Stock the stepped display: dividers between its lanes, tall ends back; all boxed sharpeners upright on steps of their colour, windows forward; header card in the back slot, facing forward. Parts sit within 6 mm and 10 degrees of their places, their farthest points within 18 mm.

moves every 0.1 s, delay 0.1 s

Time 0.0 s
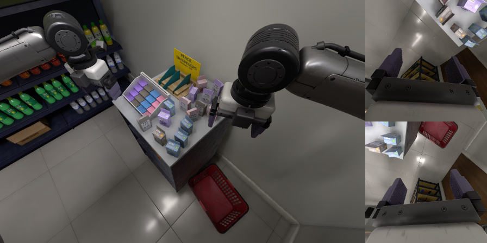C556 R532576297500600500596500471094e602541257 L434585335500600500596500471094e371552286 E517556

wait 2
R500498500
R500496500e500496500 Le500498500
R500494500e500494500
R500493500e500493500 L500501500e499495500
R500492500e500492500 Le499494500
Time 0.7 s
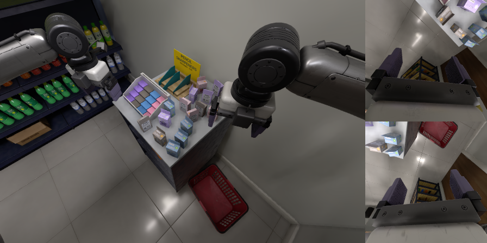C556 R532575297500600500596500471094e602541257 L434586335500600500596500471094e371553286 E517556

R500490500e500490500 Le499493500
R500489500e500488500 Le499492500
R500487500e500487500 Le499491500
R500485500e500485500 Le499490500
R500484500e500484500 Le499490500
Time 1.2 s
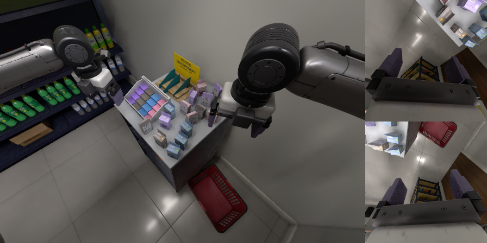C557 R533578296500600500596500472094e604544258 L435595333500600500596500472094e372557283 E517556

R500483500e500482500 Le499489500
R500482500e500482500 Le499488500
R500481500e500481500 Le499487500
R500480500e500480500 Le499487500
R500479500e500479500 Le499486500
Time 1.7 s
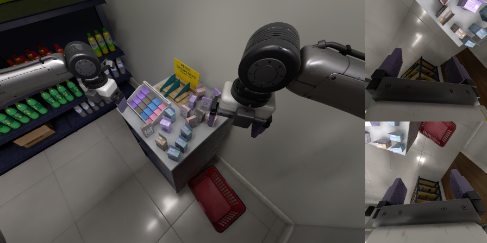C556 R534576299500600500595500470094e604542259 L437602338500600500595500470094e371558289 E517556

R500478500e500479500 Le500486501
R500478500e500479500 Le500486501
R500477500e500478500 Le500486501
R500477500e500477500 Le500485501
R500476500e500477500 Le501484501
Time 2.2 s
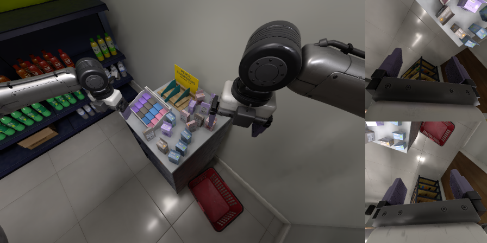C557 R530573295500600500596500472094e601541256 L433613333500600500596500472094e368561283 E517556

R500477500e500477500 Le501484502
R500477500e500477500 Le501485502
R500477500e500477500 Le502484502
R500477500e500478500 Le502484502
R500477500e500478500 Le502485502
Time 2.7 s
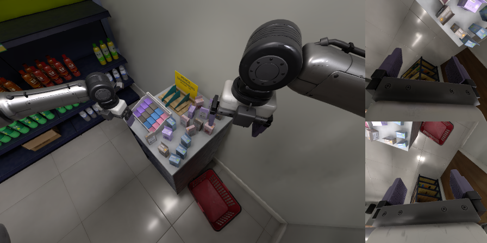C557 R534575296500600500596500471094e604542256 L437627334500600500596500471094e372567286 E517556

R500478501e500478500 Le502486502
R500479500e500478500 Le502485502
R500480500e500479500 Le503485503
R500481500e501480500 Le503486503
R500482500e501480500 Le503486503
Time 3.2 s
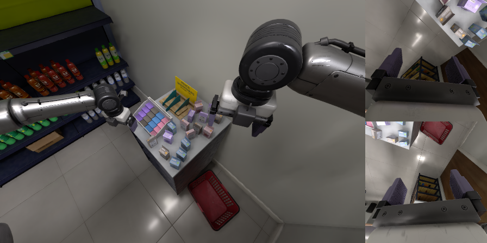C557 R530577295500600500595500470094e600544255 L433640335500600500595500470094e369572289 E517556

R500483500e501481500 Le503485503
R500484500e501483500 Le503487502
R500486500e500485500 L500499500e502490502
R500487500e500487500 Le502492502
R500488500e500489500 Le502493502
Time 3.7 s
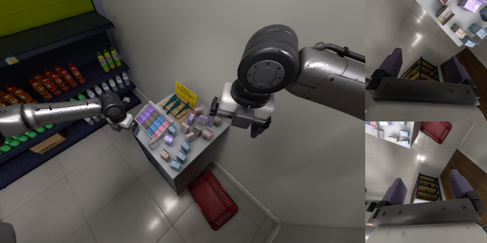C556 R528579295500600500596500472094e599544256 L430650332500600500596500472094e369575286 E517556

R500489500e500490500 Le502493501
R500492500e500492500
R500493500e500493500
R500495500e500495500
R500497500 L500499500
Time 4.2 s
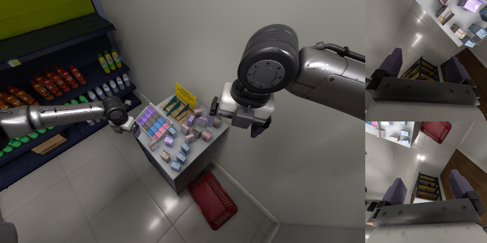C556 R532578300500600500596500471094e602544261 L435654338500600500596500471094e374576294 E517556

R500499500
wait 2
Le498503498
Le497512496
Le496519494
Le496522493
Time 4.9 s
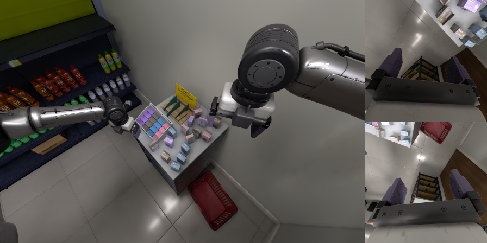C556 R532578300500600500596500471094e602544261 L435655338500600500596500471094e373579293 E517556

Le497522493
Le498521493
Le498519493
Le500520494
Le500522493
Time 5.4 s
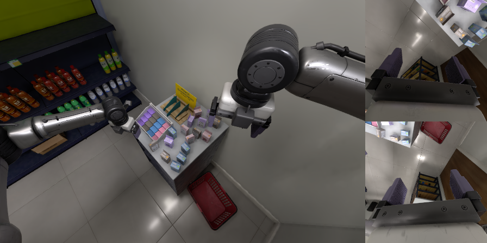C556 R532578300500600500596500471094e602544261 L435655338500600500596500471094e372590289 E517556

Le502523493
Le502523492
Le503523492
Le505524493
Le506525492
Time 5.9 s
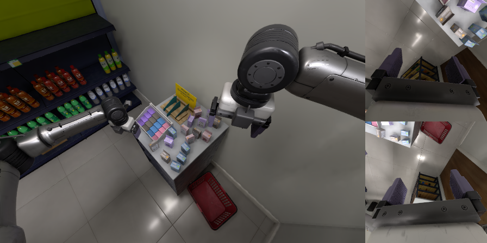C556 R532578300500600500596500471094e602544261 L435655338500600500596500471094e373602285 E517556

Le508526492
Le509527491
Le511528491
Le514529491
Le516529491
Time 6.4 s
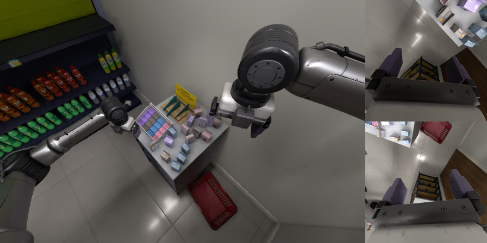C556 R532578300500600500596500471094e602544261 L435655338500600500596500471094e377616281 E517556

Le518529491
Le519527492
hold
hold
hold
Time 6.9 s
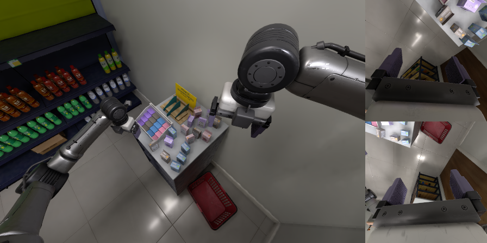C556 R532578300500600500596500471094e602544261 L435655338500600500596500471094e385629276 E517556

R498508500499499501500 L495500495500500500460e491495496
R496518500497498502500 L489500488500500500460e479487492
R491533499494497503500 L478500478500500500460e463475485
R487544498492495504500 L471500469e456473476
R484550496491494505500 L466500464500500500460e456473468
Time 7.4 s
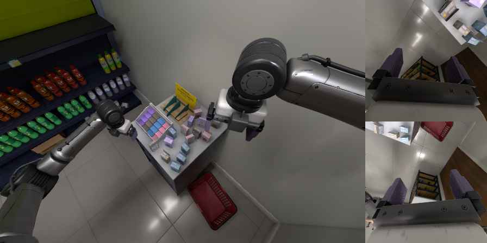C556 R530584300498600497596501473094e602549263 L431655335500600500596500471091e376624273 E517556

R483550493491495506500 L465500462500500500460
R483549491491495506500 L465500463500500500460
R483550488491495507500 L466500464499500500462
R481548485492495507500 L471500470e472460473
R481546482492495507500 L477500476500500500500e480464479
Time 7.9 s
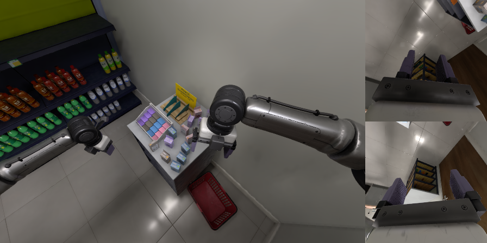C556 R521612296488597478598508483094e599568268 L412655314500600500596500471042e354605256 E517556

R480545480492495507500 L485500482
R479544478492495507500 L490500489
R479543476492496507500e491533500
R479541473492496508500 L499501498
R477538470492496508500
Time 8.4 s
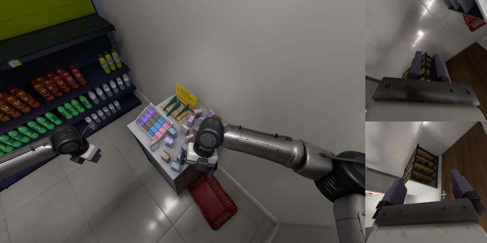C556 R510637285479590463598519489094e594587269 L404655306500600501596500471022e348592249 E517556

R476536468492496508500
R476535467492496508500
R476532466492497508500 L500500500
R475529464492497509500
R475527463493497509500e487531490
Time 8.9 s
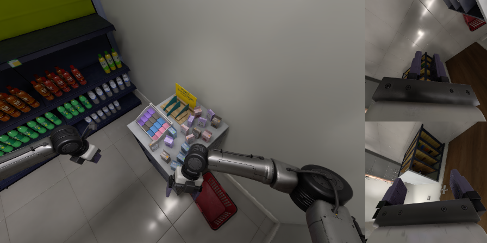C556 R499654270470581449595530493094e588606266 L404655306500600500596500471022e348592249 E517556

R478522466494498508500
R482516472495498506500
R487511480496499504500
R491506487497499503500
R496503494
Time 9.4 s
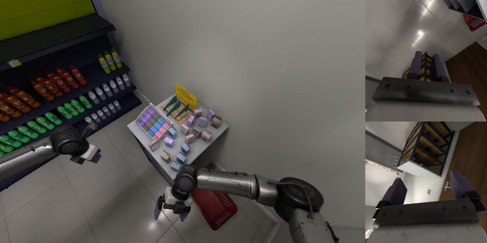C556 R487667252462569438590543492094e582620261 L404655306500600500596500471022e348592249 E517556

hold
R501500500
hold
hold
B505497495
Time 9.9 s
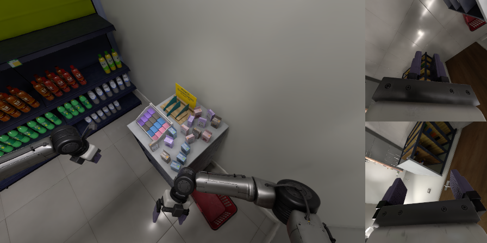C556 R486668250462568437590544492094e582622260 L404655306500600500596500471022e348592249 E517556

B513492486
B523487475
B532483465
B541478457
B549476450
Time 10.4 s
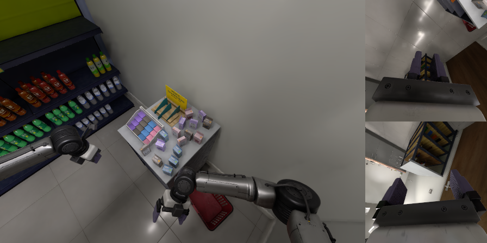C557 R487666251460568438589544491094e584620260 L407654308500600500595500469022e350591252 E517556

B555475445
B560475441
B563478439
B565481438
B564483439
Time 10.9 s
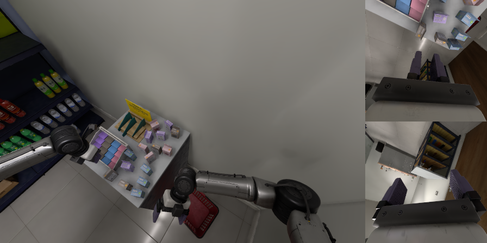C557 R487671250460568438589544490094e583625257 L407659308500600500595500468022e349596253 E517556

B561487443
B555492448
B547494455
B539496463
B530499472
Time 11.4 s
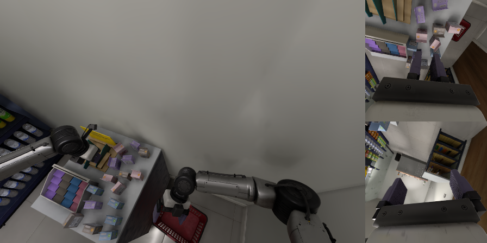C557 R489672248461568438589544492094e585626257 L408659304499600500595501470022e351597247 E517556

B519500482
B508500492
hold
hold
hold
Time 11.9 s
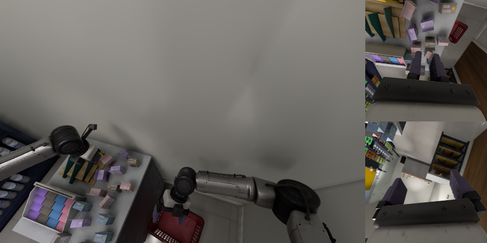C556 R487670248462568437590544492094e583624259 L406657304500600500596500471022e349594247 E517556

hold
hold
E501500
E515501
E541503
E576505
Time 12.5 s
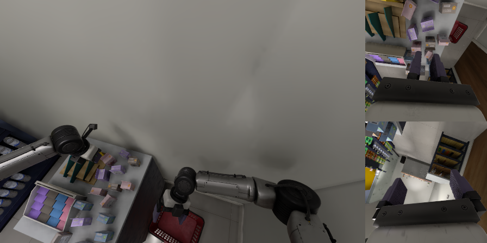C556 R487670249461568437590544492094e583624259 L406657305500600500596500471022e349594248 E517556

E608507
E631508
E640509
E636509
E617508
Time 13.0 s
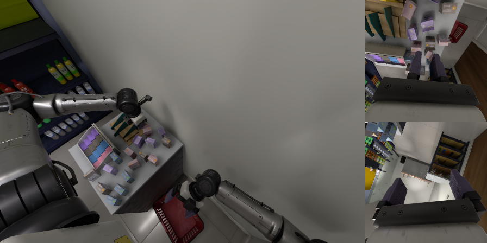C559 R494666252436568463575544451094e584620216 L449654339500600500571500429022e372591316 E549558

E587506
hold
hold
hold
hold
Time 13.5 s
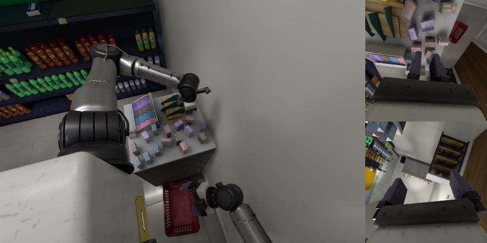C561 R507668251426568497543544421094e569622177 L508656350500600500529500404022e430593366 E574560

hold
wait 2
Le499506498
Le495518494
Le493530489
Le493537485
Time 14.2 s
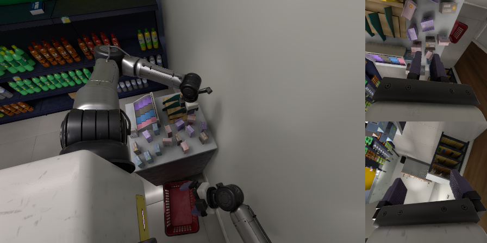C561 R507668251426568499542544420094e568622176 L510656350500600500527500404022e431596366 E574560

Le495537484
Le497536483
Le499535482
Le501528484
hold
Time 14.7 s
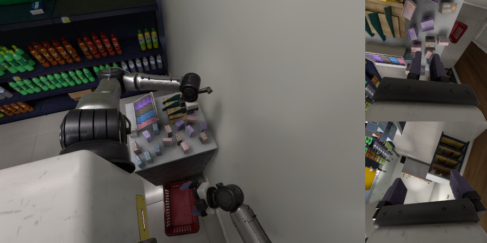C561 R507668251426568499542544420094e568622176 L510656350500600500527500404022e429615357 E574560

hold
hold
hold
L498502506
L495505513
